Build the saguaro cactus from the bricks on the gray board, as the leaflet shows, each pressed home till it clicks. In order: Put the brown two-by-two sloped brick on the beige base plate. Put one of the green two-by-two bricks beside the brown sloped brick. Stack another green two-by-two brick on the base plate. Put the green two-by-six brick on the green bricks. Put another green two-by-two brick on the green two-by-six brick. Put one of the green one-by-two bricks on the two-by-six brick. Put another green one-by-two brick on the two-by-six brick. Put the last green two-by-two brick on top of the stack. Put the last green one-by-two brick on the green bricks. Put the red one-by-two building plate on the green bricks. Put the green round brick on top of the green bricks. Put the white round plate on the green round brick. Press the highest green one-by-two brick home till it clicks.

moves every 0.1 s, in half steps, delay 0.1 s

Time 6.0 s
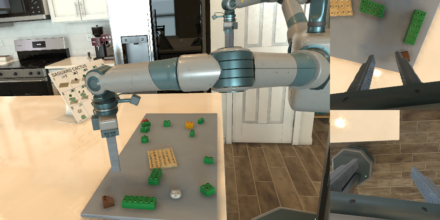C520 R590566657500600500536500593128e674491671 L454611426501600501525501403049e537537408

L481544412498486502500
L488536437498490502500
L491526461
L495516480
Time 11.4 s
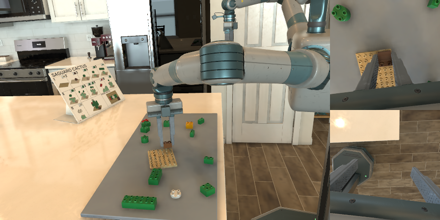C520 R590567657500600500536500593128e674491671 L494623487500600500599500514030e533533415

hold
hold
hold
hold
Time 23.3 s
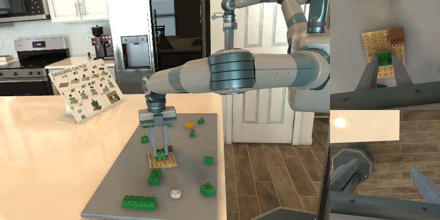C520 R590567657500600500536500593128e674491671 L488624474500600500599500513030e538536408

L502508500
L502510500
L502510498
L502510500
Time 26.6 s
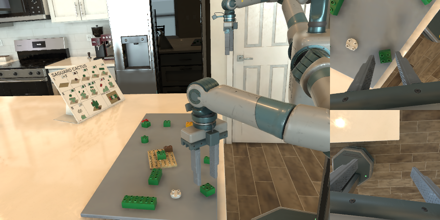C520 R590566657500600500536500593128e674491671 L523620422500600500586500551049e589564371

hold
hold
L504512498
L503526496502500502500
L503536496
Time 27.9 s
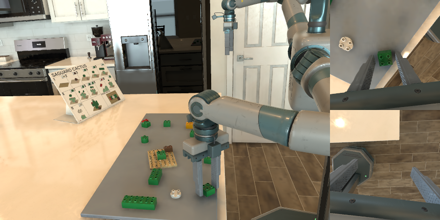C520 R590566657500600500536500593128e674491671 L523628421500600500586500552040e591565370

L502498500500500500460
hold
L501490504
L497476508
L485464526500502500500
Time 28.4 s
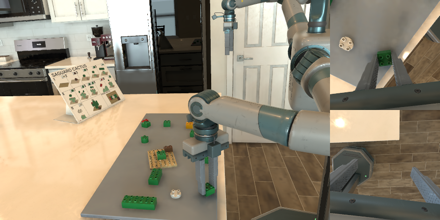C520 R590566657500600500536500593128e674491671 L523627421500600500586500552030e591564371

L466456553500506500500
L450458581500510500500
L436462601500518500500
L430470612500522502500
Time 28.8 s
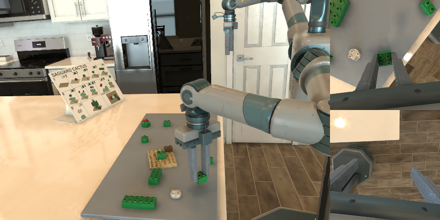C520 R590566657500600500536500593128e674491671 L515620432501600500588500547030e578556375

L426476616500526502500e380420568
L426480616502526502500
L426482614502526502500
L428486612502526502500
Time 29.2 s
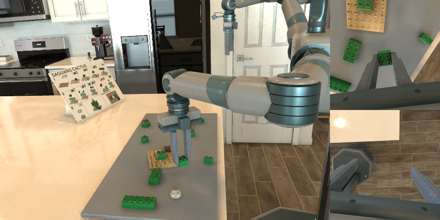C520 R590566657500600500536500593128e674491671 L503617451501600500594499534030e558544387

L429490608500526502500
L438494599500526502500
L446496584500524502500e430468580
L460500564502520502500
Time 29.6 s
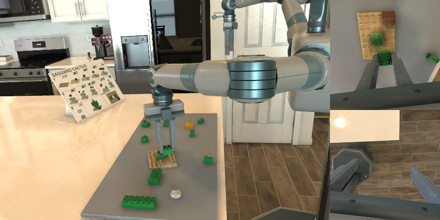C520 R590567657500600500536500593128e674491671 L492616468500600500598500520030e543537401

L473504544502514502500
L485504526
hold
L499500504500502500500
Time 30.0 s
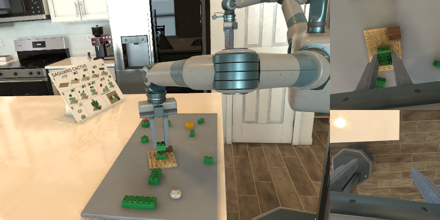C520 R590566657500600500536500593128e674491671 L488617474500600500599500514030e539535406

L500498500
hold
hold
L502504500
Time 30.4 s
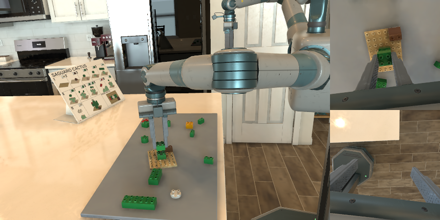C520 R590567657500600500536500593128e674491671 L488617474500600500599500513030e539535407

L502512500
hold
hold
hold
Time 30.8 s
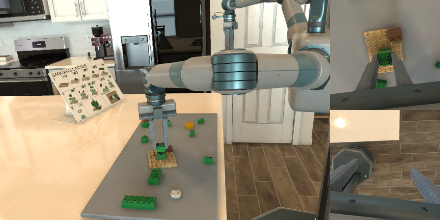C520 R590567657500600500536500593128e674491671 L488619474500600500599500513030e538536407

hold
hold
hold
L502500498
L504500498
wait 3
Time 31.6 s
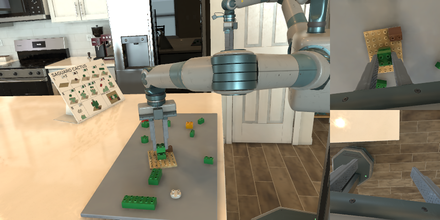C520 R590566657500600500536500593128e674491671 L488619474500600500599500513030e539536407

hold
L500502500500502500500
L500508500
L500512502
L502510500
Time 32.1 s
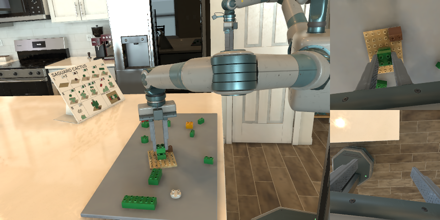C520 R590566657500600500536500593128e674491671 L488620474500600500599500512030e538537407

L502510500
L502510500
L502514500
L502518500
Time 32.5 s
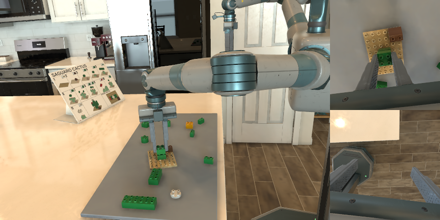C520 R590566657500600500536500593128e674491671 L488621474500600500599500512030e538537407

hold
hold
hold
L502504500
L504490499
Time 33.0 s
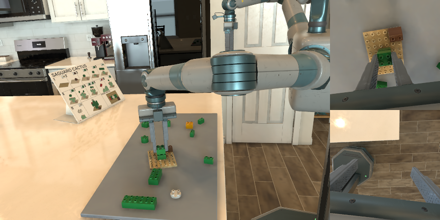C520 R590567657500600500536500593128e674491671 L488621474501600500599499512030e538537407

L504488499
hold
L504494499
L504500499
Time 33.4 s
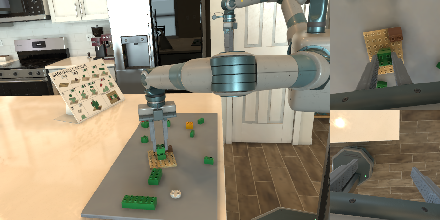C520 R590566657500600500536500593128e674491671 L488620474500600500599500512030e538537407

L502506500
L500508500
L502510500
L502510500
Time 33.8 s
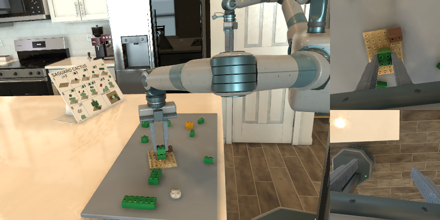C520 R590566657500600500536500593128e674491671 L488621474500600500599500512030e538537407

L502514500
L502516500
hold
hold
